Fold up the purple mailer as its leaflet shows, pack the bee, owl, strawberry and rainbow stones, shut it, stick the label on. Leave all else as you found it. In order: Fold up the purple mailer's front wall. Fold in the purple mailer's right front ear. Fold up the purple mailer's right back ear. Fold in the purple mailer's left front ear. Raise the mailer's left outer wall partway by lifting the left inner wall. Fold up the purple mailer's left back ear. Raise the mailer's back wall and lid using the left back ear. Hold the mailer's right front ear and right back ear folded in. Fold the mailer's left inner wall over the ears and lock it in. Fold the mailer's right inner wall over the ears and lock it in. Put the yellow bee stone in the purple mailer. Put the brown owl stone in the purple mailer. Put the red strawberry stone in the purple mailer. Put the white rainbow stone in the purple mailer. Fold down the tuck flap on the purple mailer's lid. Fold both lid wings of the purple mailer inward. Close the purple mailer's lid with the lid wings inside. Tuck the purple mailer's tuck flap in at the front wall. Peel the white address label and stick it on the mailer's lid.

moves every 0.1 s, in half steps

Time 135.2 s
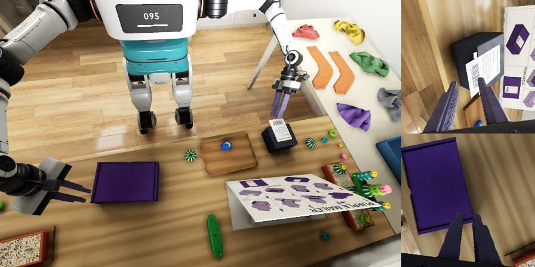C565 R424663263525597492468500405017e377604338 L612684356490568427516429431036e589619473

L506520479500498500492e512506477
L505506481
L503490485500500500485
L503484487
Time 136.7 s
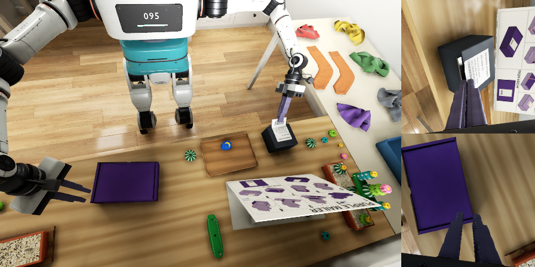C565 R424662264525597492468500405017e377604338 L613681350490568428516429431000e593618467

L502494493
L503482487
L503470482
L501472486
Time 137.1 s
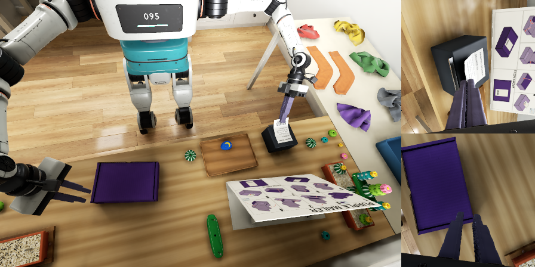C565 R424663263525597492468500405017e377604338 L614677347490568428516429431000e594617465

L504468486
L503468487
L503464487
L502460490
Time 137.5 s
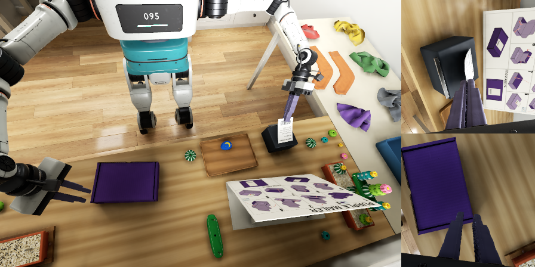C565 R424663263525597492468500405017e377604338 L615669344490568428516429431000e595615464

L502458493e500506497
L500456497e498506501
L500454500
L500458500
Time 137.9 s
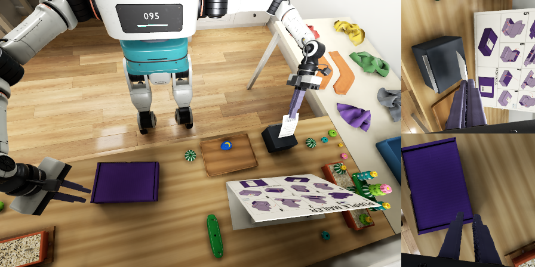C565 R424662263525597492468500405017e377604338 L615660344490568428516429431000e596615463

L500474500
hold
hold
hold
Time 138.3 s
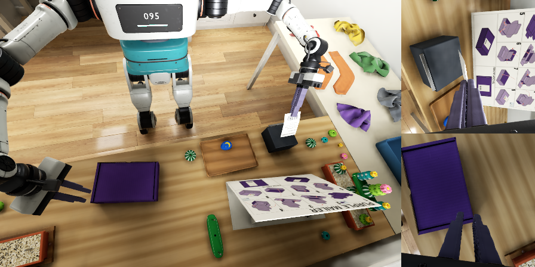C565 R424663263525597492468500405017e377604338 L615657344490568428516429431000e596615463

hold
L452500483500502500500
L405498464
L385498458500504500500e510486481
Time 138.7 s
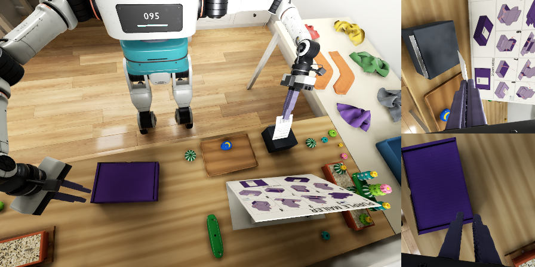C565 R424663263525597492468500405017e377604338 L602657339490569428515429431000e596613462

L385498458500506500500e514486470
L386498460e516484460
L386498460500504500500
L387496458498504501500
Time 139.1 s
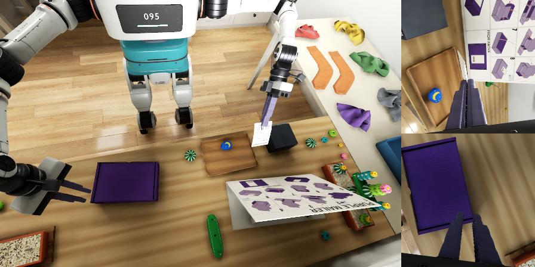C565 R424663263525597492468500405017e377604338 L577657329488569428512429430000e600609453

L387500458500504503500
L386500460500504503500
L386498460500504500500
L386496460500504500500e500456391
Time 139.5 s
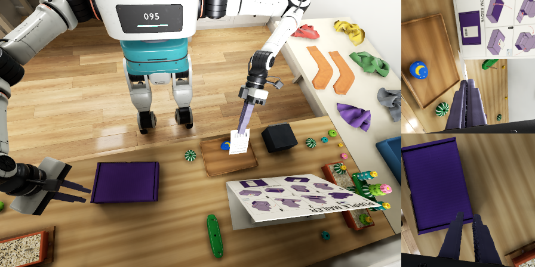C565 R424663263525597492468500405017e377604338 L552656320485568429511429430000e603602434

L387498458500504500500
L390496459500504500500
L389498460500504503500
L387498458500504503500
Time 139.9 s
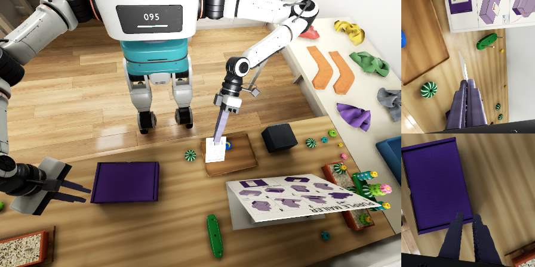C565 R424662263525597492468500405017e377604338 L528656311483569429509429430000e599594407

L386498460498504501500
L386498460500504500500e435484390
L387498458500506500500e423484398
L387496458e419492409
